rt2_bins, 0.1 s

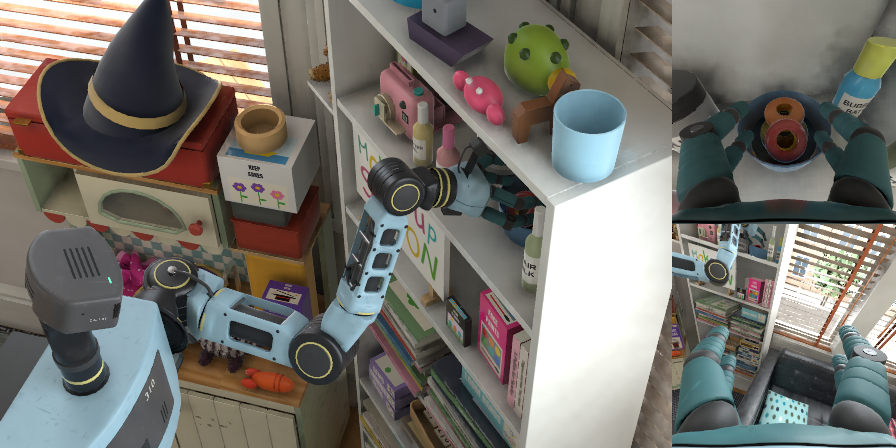R 324 -338 1405, 56 82 -11, 81 -52 26, 112, tips 19 -66 131, 19 66 131, -19 66 131, -19 -66 131. L 586 458 1546, 75 54 -37, 59 -81 0, 72, tips 19 44 131, 19 -44 131, -19 -44 131, -19 44 131. Camera 735 -711 2695, -25 65 -72, 95 30 -6

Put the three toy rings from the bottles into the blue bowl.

0 128 128 128 128 128 128 0 128 128 128 128 128 128 128 128 128 128 128 128 116 120 131 128 127 128 89 128 128 128 128 128 128 128 128 128 128 128 128
